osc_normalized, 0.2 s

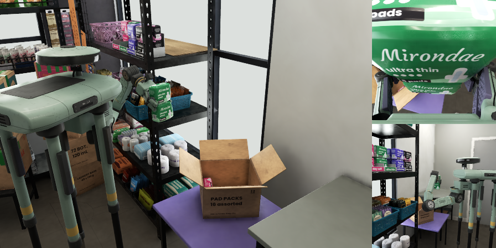R 400 -252 1148, -22 -86 -46, -97 25 1, 87. Base. Camera -765 -999 1641, 81 43 -40, 46 -89 -2

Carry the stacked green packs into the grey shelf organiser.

[0.000, 0.000, 0.000, 0.000, 0.000, 0.000, -0.42, 0.096, 0.246, 0.000]
